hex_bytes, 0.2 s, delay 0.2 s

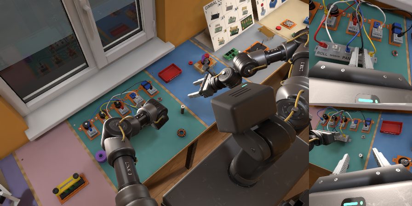R 142 917 693, -65 71 28, 40 0 92, 70. L -125 1058 642, -45 71 54, 76 -1 65, 13. Base. Camera 1130, -4 83 56, 100 5 0

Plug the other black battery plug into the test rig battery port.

8008008008008008005C37CD804827800800800FFF800800800
